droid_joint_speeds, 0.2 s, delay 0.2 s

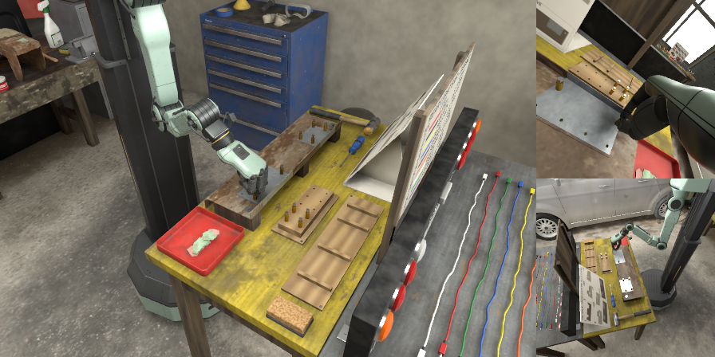R joints 4 -4 126 16 -85 -20, 515 48 899, 5 4 -100, 94 35 6, 0, tips 20 44 148, 22 67 150, 8 54 76, -13 52 67. Torso joints 665. Base. Camera 1221 -414 1628, -63 46 -63, 60 80 -1

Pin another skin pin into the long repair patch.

[0.00, -0.01, -0.02, 0.00, 0.03, -0.01, 1.00, 0.000, 0.000, 0.000, 0.000, 0.000, 0.000, 0.000, 0.000, 0.000, 0.000, 0.000, 0.000, -0.001, 0.000, 0.000, 0.00]
